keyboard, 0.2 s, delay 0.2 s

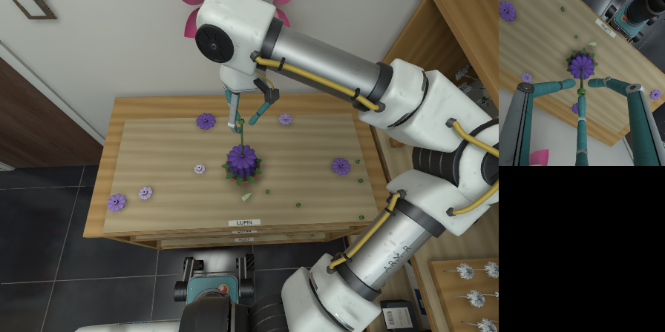R -6 480 330, 0 100 0, -99 0 -15, 27, tips 0 -20 199, 17 10 199, -18 11 200. Base. Camera 1587, 2 91 40, 100 -2 0

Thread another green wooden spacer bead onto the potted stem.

> x1 middle 1 0 0
